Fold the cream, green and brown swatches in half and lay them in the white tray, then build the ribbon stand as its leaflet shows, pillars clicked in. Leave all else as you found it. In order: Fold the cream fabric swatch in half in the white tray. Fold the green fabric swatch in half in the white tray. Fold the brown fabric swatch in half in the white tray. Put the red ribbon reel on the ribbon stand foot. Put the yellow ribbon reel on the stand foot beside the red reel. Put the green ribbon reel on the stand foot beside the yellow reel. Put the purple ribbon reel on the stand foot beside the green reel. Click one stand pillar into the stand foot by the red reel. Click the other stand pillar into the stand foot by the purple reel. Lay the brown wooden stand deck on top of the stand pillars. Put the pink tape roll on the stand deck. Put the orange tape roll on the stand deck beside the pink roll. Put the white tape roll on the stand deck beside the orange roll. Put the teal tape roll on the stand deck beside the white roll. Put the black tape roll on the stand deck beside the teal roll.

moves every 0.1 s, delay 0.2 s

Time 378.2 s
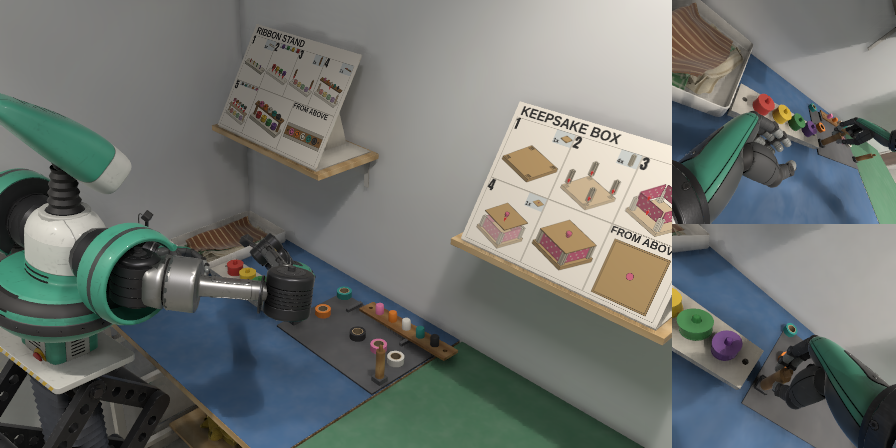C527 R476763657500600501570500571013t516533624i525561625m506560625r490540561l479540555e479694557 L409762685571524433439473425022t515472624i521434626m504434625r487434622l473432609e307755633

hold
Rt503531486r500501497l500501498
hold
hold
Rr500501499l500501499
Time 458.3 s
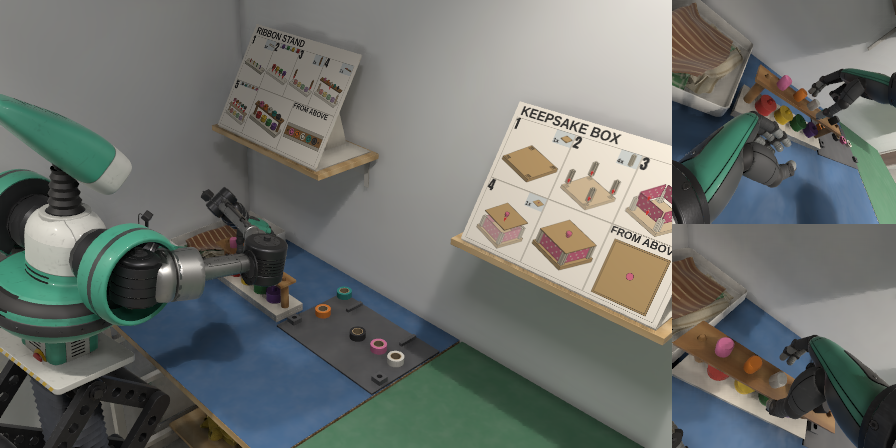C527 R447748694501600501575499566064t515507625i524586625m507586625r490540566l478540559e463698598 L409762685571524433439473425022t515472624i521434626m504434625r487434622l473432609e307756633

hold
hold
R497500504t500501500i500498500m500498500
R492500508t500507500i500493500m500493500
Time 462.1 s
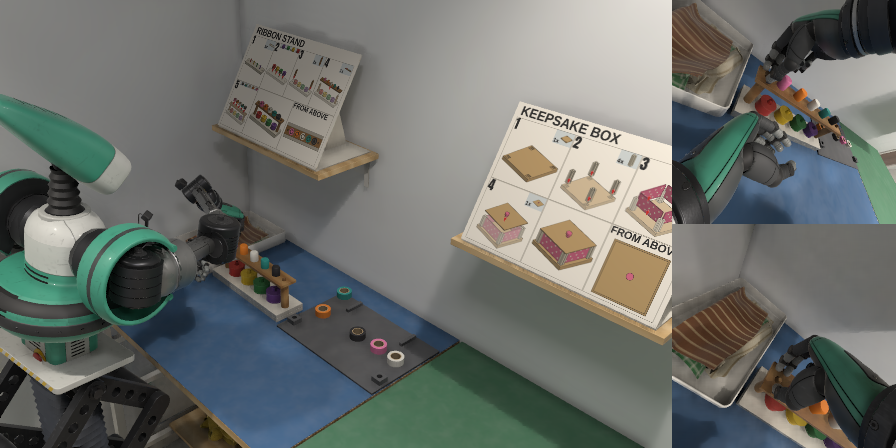C527 R425753719501600500569499572019t515530624i523563625m506563625r490540566l479539559e435699619 L409762684571524433439473425022t515472624i521434626m504434625r487434622l473432609e307756633

hold
Ri501501500
hold
R500506500
R501507500
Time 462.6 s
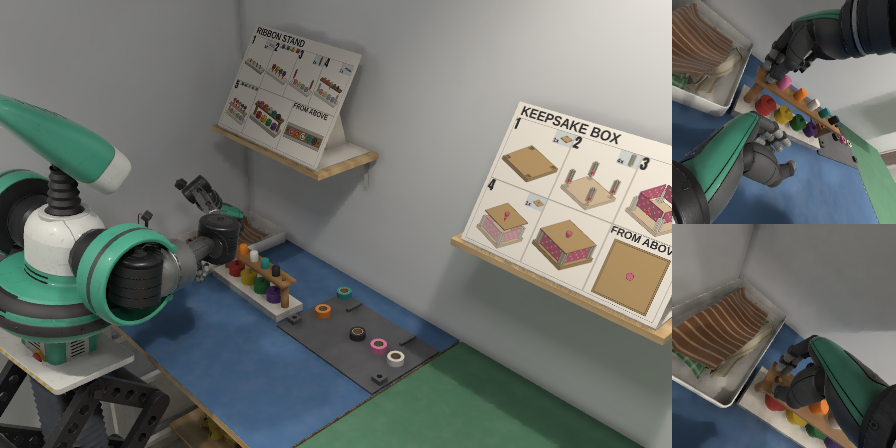C527 R424753719501600500569499572018t515530625i524564625m507564625r490540566l479539559e435699619 L409762684571524433439473425022t515472624i521434626m504434625r487434622l473432609e307756633

R501508500m499500501
R501509500
Rt499499500
R501510499
hold
Ri499501500
Rt500499500
hold
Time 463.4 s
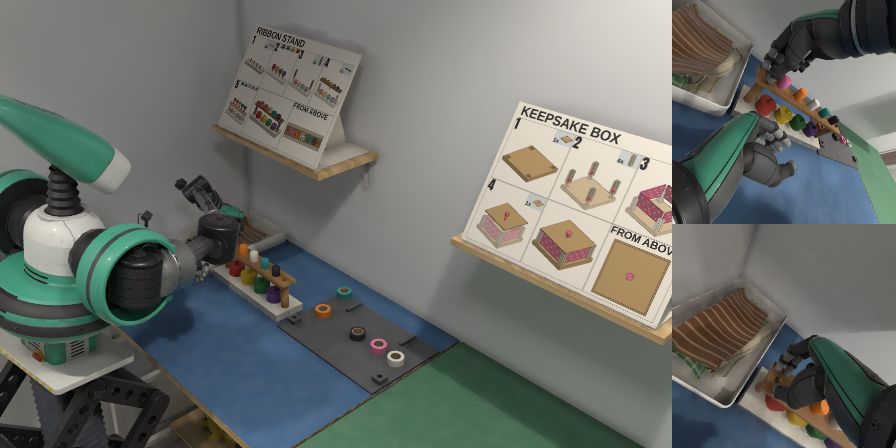C527 R424753719501600500569499573019t515530624i523564625m506563625r490540566l479539559e435699619 L409762684571524433439473425022t515472624i521434626m504434625r487434622l473432609e307756633

R501511499
R501512499
R501513499m501501501
Ri501500501
R501514499499500501500t501500500i500501500
Rt501505499i500499500m500498500r500500499l500500499
Rt501508498i500497499m500497499r500500497l501500497
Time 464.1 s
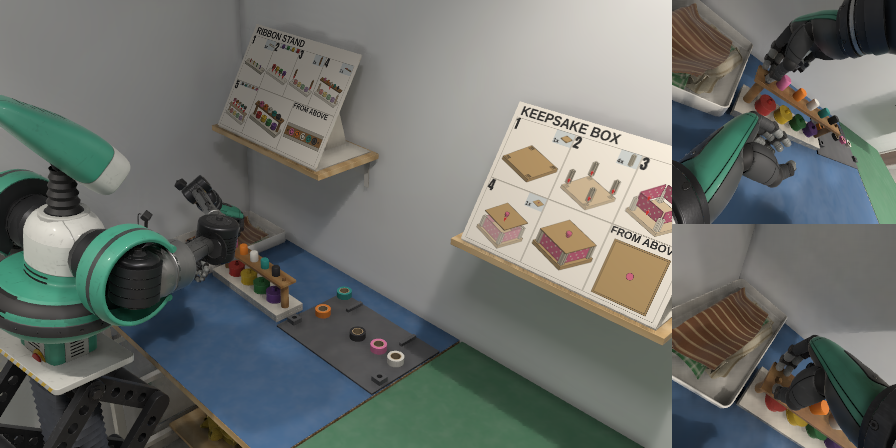C527 R425753719501600501569499573019t515529624i524564625m507563625r490540566l479539559e435699619 L409762684571524433439474425022t515472624i521434626m504434625r487434622l473432609e307756633

Rt501509498
Rm500497499r500500497l501501497
Rt500506499r500500497l501501497
R500514498t500502500m499500500
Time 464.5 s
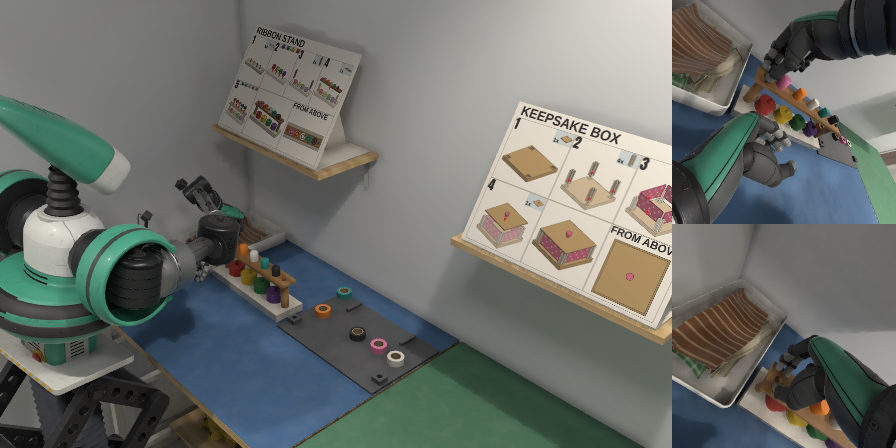C527 R425753719500600501569499573013t516534623i524563624m507560624r490540563l479539557e435699619 L409762684571524433439474425022t515472624i521434626m504434625r487434622l473432609e307756633

R500516499r500500497l500500498
R500517499i500498500l500501498
Rt500501500i500499500r500501498
Rt499500500m501501500r500502499l500501500
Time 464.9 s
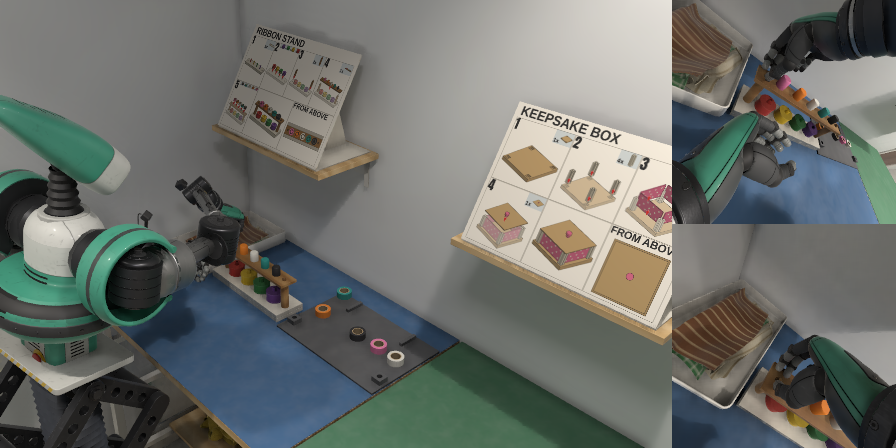C527 R425753720500600502569499573012t516534623i524563624m506560624r490540560l479540554e435700619 L409762684571524434439474425022t515472624i521434626m504434625r487434622l473432609e307756633

Rm501501501r500502500l500500501
R500517499
Rt500501500i500498500
hold
Rl500500499
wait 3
R500509499
R500499499t500500501i500499501m500502501r500499501l501500501
R501485498t499496501i500500501m500503501r500498503l500500502
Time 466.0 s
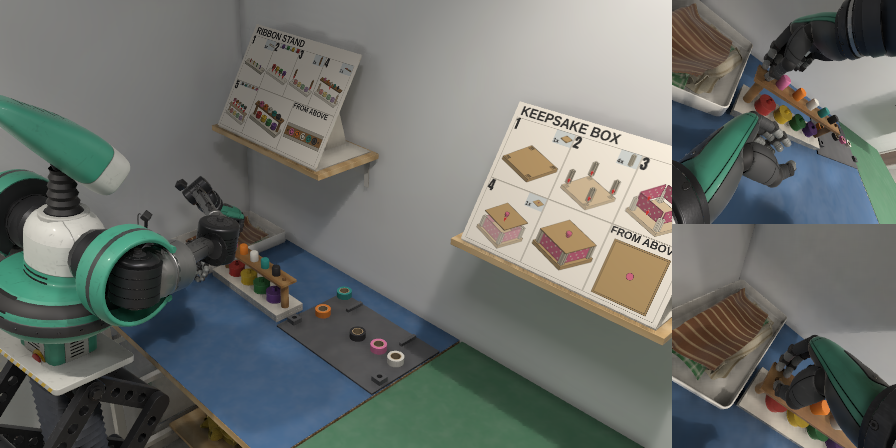C527 R425753719500600502569499573012t516534623i524563624m506560624r490542559l478541553e435700619 L409762684571524434439474425022t515472624i521434626m504434625r487434622l473432609e307756633

R504471495t499494502i500502501m500505501r500499503l500499505
R512473485t499494501l500499505e524487490
R520487475r500500502
R527498470500500500500r500500502l501499502
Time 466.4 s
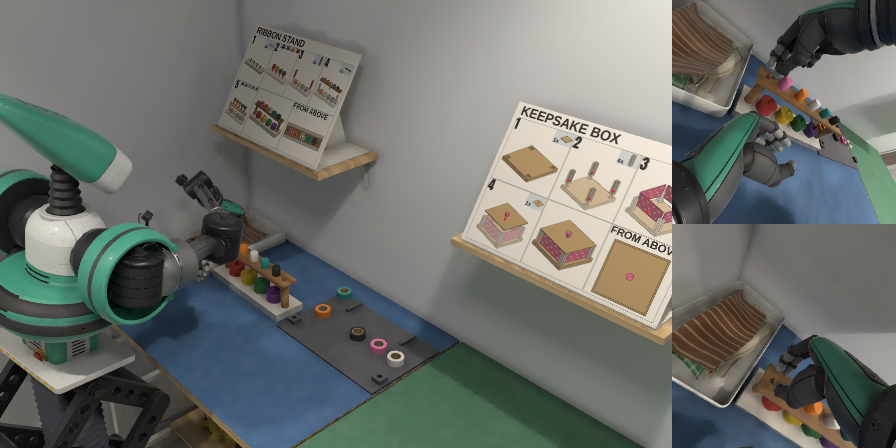C527 R426746718500600500569500573019t515531624i524564626m507564625r490541562l478540556e440696618 L409762685571524433439473425022t515472624i521434626m504434625r487434622l473432609e307756633

R528500470r500500502
R528500470r500500502
R527501469r500500502e531500472
R527501468e529499471
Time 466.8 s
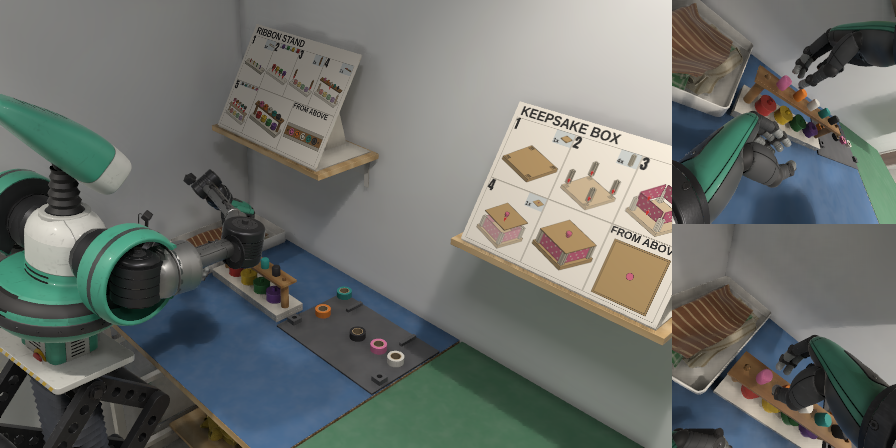C527 R436745707500600501569499573022t515528624i524565626m507566625r490541564l479539559e455697607 L409762685571524433439473425022t515472624i521434626m504434625r487434622l473432609e307756633

R527501468e527499470
R527501469
R527501469
R527500469
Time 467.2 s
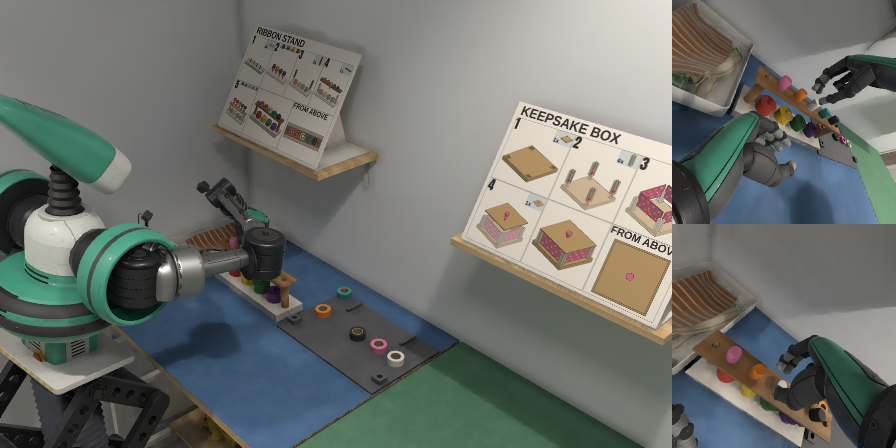C527 R447745694500600501569500573022t515528624i524565626m507566625r490541566l479539559e466697594 L409762685571524433439473425022t515472624i521434626m504434625r487434622l473432609e307756633

R527500469
R528500470e516496466
R528500470500500499500
R527503470
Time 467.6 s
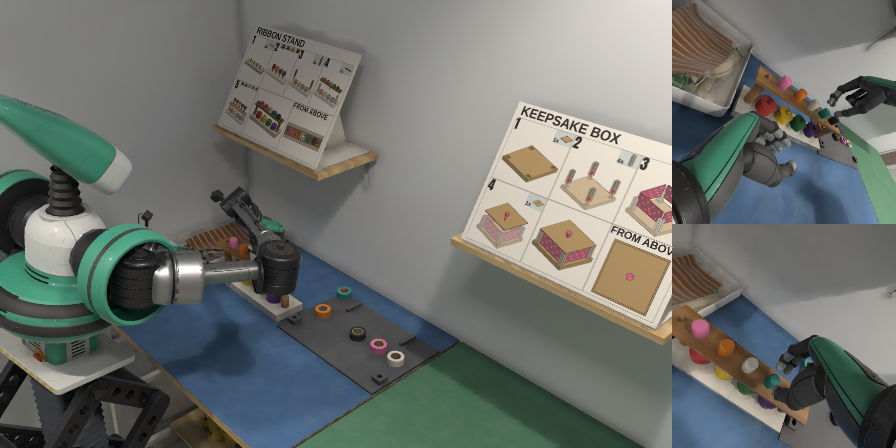C527 R458745681500600500569500573022t515528624i524565626m507566625r490541566l479539559e474697580 L409762685571524433439473425022t515472624i521434626m504434625r487434622l473432609e307756633

R524507472
R516512481
R507514491
R501511498
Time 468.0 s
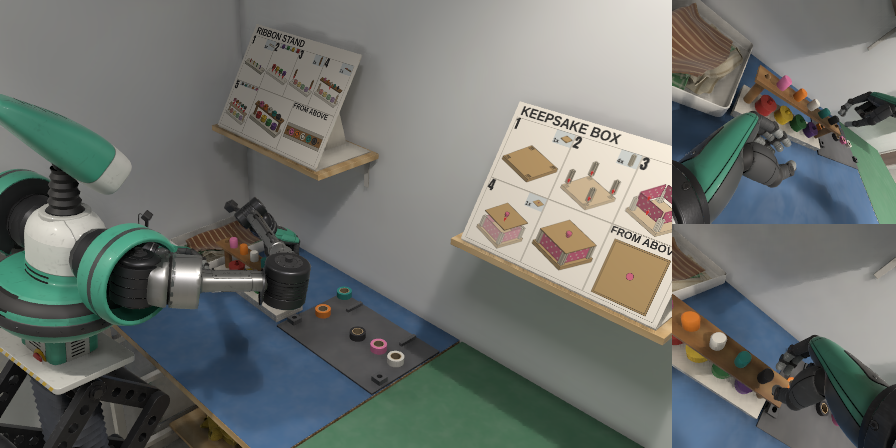C527 R468747670500600501569499573022t515528624i524565626m507566625r490541566l479539559e477697568 L409762685571524433439473425022t515472624i521434626m504434625r487434622l473432609e307756633

hold
R500501500
hold
hold
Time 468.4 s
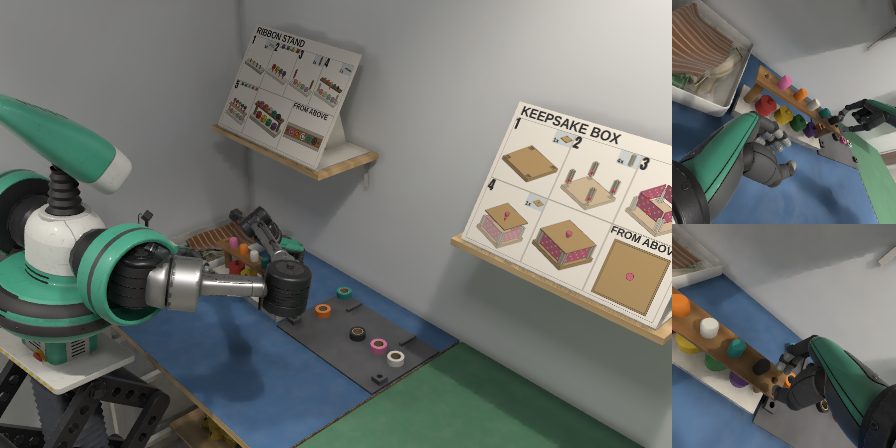C527 R469751668500600500569500573022t515528624i524565626m507566625r490541566l479539559e477698567 L409762685571524433439473425022t515472624i521434626m504434625r487434622l473432609e307756633

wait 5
R500501500
R500503500
R500505500
R500506500
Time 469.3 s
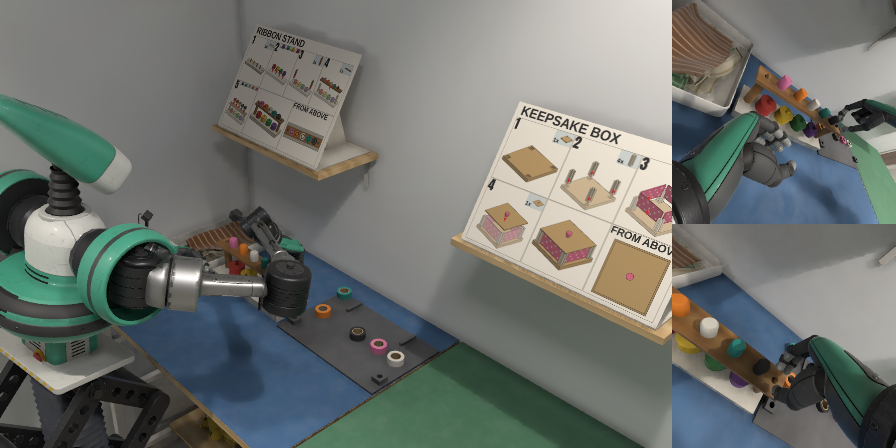C527 R469751668500600500569500573022t515528624i524565626m507566625r490541566l479539559e477698567 L409762685571524433439473425022t515472624i521434626m504434625r487434622l473432609e307756633

R500506500
R500506500
R500506500
hold
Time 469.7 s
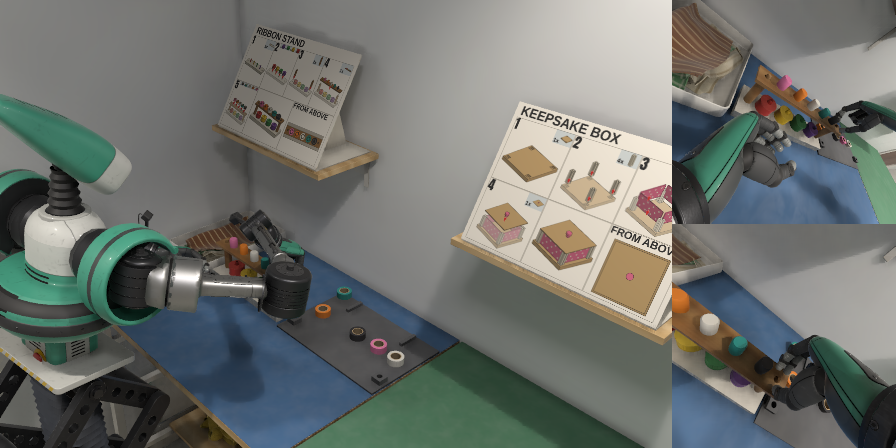C527 R469754669500600500569500573022t515528624i524565626m507566625r490541566l479539559e477699567 L409762685571524433439473425022t515472624i521434626m504434625r487434622l473432609e307756633

R499505499
Rt501501500
hold
Ri500500499
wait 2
R500506499
R500507499m499500500
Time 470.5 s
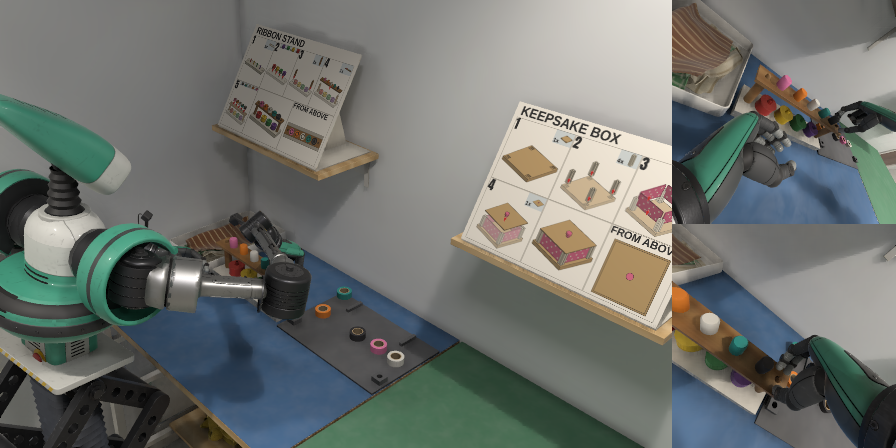C527 R469754669500600501569499573022t514528624i524565625m507566625r490541566l479539559e477700567 L409762684571524433439473425022t515472624i521434626m504434625r487434622l473432609e307756633

R500508499t502501500i500500501
R500509499
Rm500500501
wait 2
R500510499
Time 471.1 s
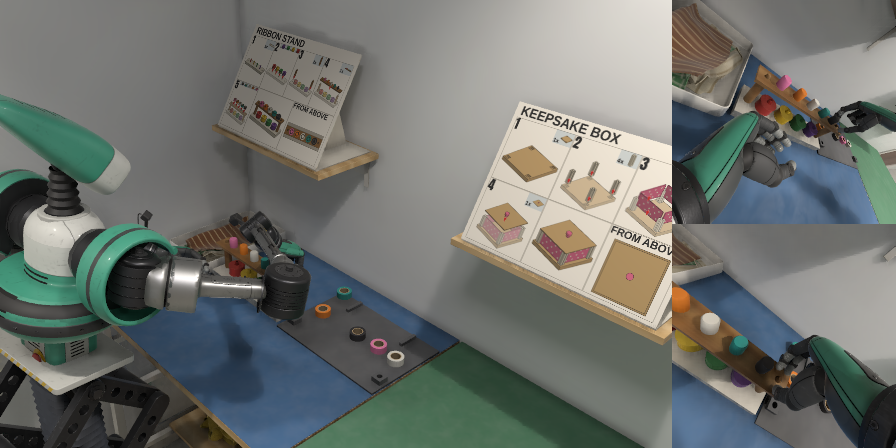C527 R469754669500600501569499573022t514528624i524565626m506565625r490541566l479539559e477700567 L409762684571524433439474425022t515472624i521434626m504434625r487434622l473432609e307756633

R500511499m501500501
R500512499
R500513499t503501501i500501500
Re500500501
Rm500501501
Rt503501500m500502501
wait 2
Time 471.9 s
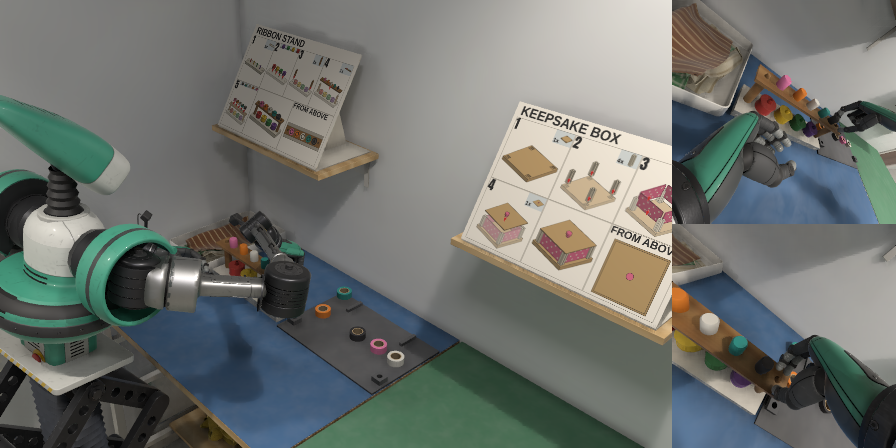C527 R469754669501600501569499573022t515528625i524565625m506564625r490541566l479539559e477699568 L409762684571524433439474425022t515472624i521434626m504434625r487434622l473432609e307756633

R500514499m500502501
R500515499
R500517499m500503501
Ri500501500
R500518499
hold
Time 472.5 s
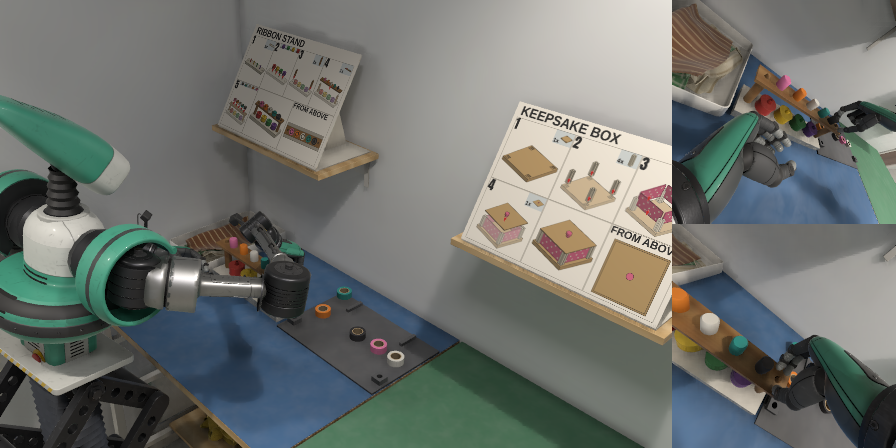C527 R469754669500600501569499573022t515528624i524565625m506565625r490541566l479539559e477699568 L409762684571524434439474425022t515472624i521434626m504434625r487434622l473432609e307756633

Rt504501500
Rm500503502
hold
R500514499t504495500i500508500m500510501
R500508499t504487500i500515500m500518501
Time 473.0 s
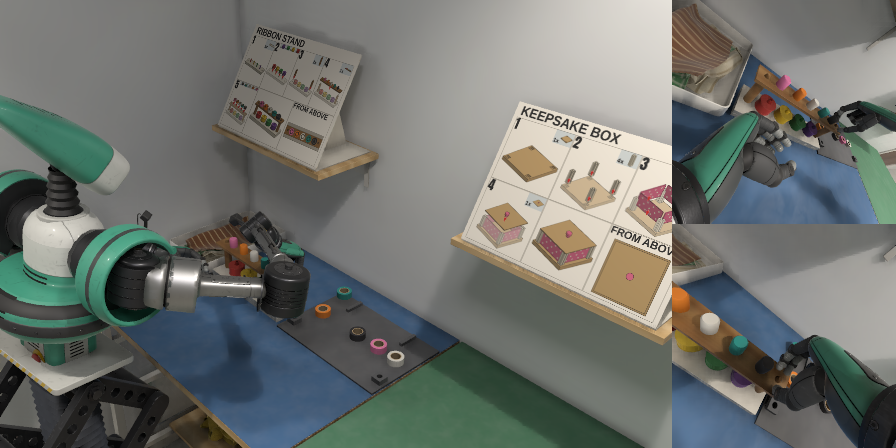C527 R469754669500600501569499573022t514528624i524565625m506565625r490541566l479539559e477699568 L409762684571524434439474425022t515472624i521434626m504434625r487434622l473432609e307756633

R500499500t505478500i500523499m500524500
R500487500t504475500i499522499m500525500
R500477500t499487500i500510500m500514500
R500476500t496499500i500498501m500498500
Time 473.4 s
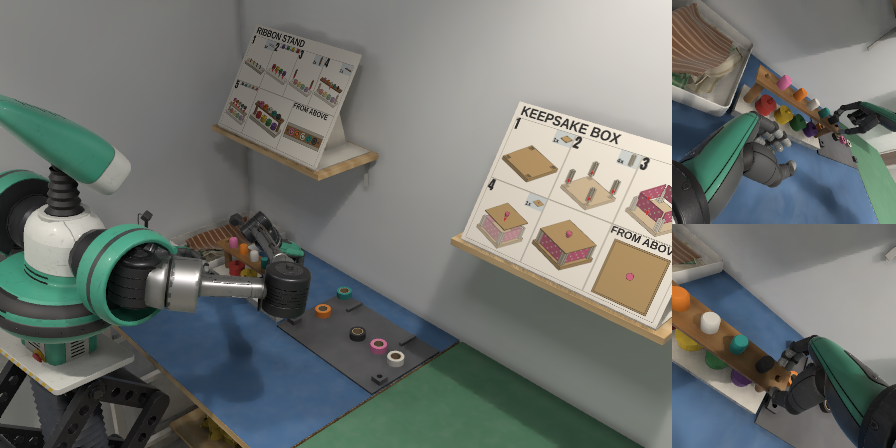C527 R469754668500600500569500573055t519514624i524583625m506584625r490541566l479539559e477699567 L409762685571524433439473425022t515472624i521434626m504434625r487434622l473432609e307756633

R499485499t496505501i501494501m500492501
Ri500495500m500492500
hold
Ri500499500
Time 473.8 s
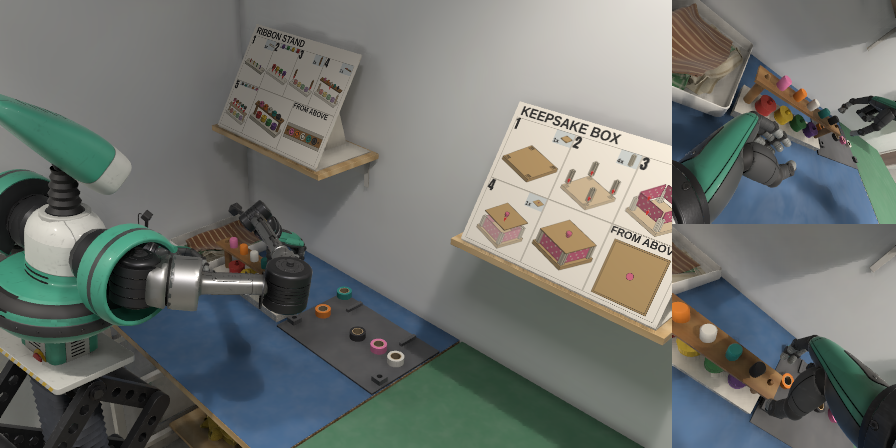C527 R469746668500600500569500573062t516509624i524585625m506586625r490541566l479539559e478696567 L409762685571524433439473425022t515472624i521434626m504434625r487434622l473432609e307756633

R500500500
R501500499t500501499i500499500m500499500
R508501495t500503500i500497500m500498500
R517502489t500501500i500499500m500499500
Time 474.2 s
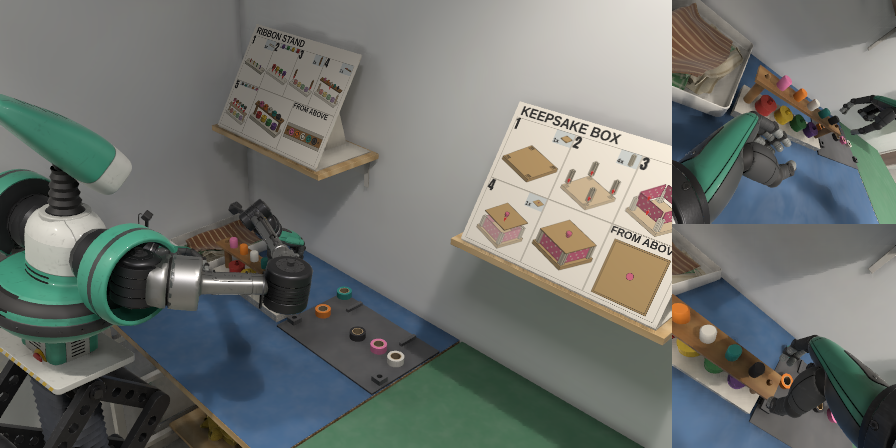C527 R469746668500600500569500573058t515511625i524584625m506583625r490541566l479539559e478696567 L409762685571524433439473425022t515472624i521434626m504434625r487434622l473432609e307756633

R528504481e504496476
R536505476e504495470
R540508473e502498468
R539511473500501500500e501499470
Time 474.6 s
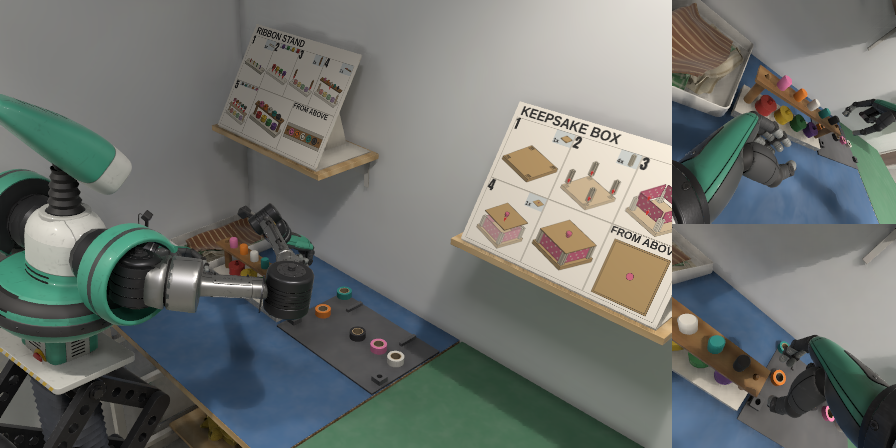C527 R479747662500600500569500573056t515512625i524582625m506582625r490541566l479539559e479695559 L409762685571524433439473425022t515472624i521434626m504434625r487434622l473432609e307756633

R539513473e500498472
R539514474500501500500
R540513474500501500500
R539513474500501499500
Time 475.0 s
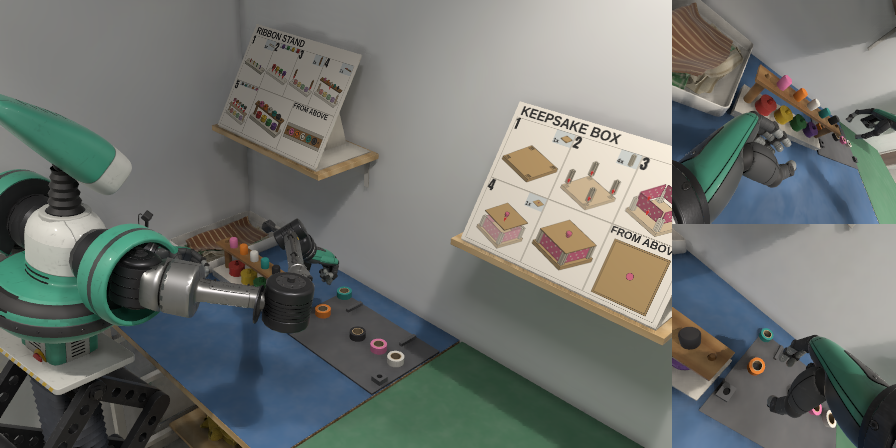C527 R495752651500600500569500572056t515512625i524582625m506582625r490541566l479539559e479695547 L409762685571524433439473425022t515472624i521434626m504434625r487434622l473432609e307756633

R540512473500502499500
R539513473
R539513474
R538514474500501500500
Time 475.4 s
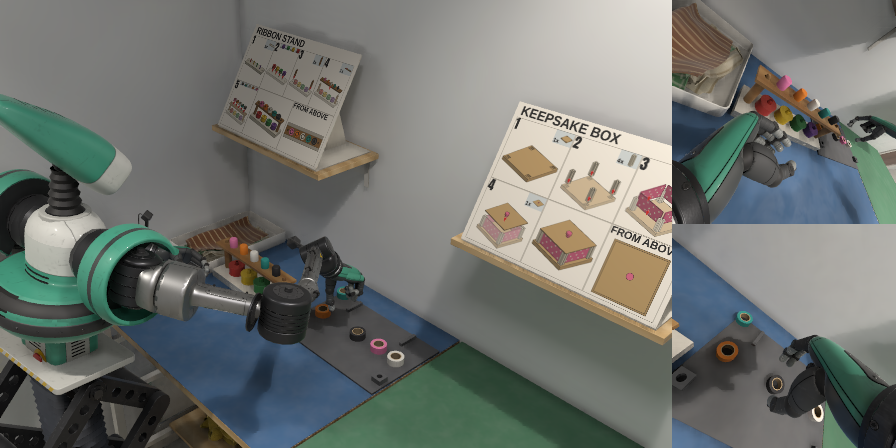C527 R511757640500600500571500571056t515512625i524582625m506582625r490541566l479539559e478695539 L409762685571524433439473425022t515472624i521434626m504434625r487434622l473432609e307756633

R536520476
R531526479e499502498
R524526483
R517518488
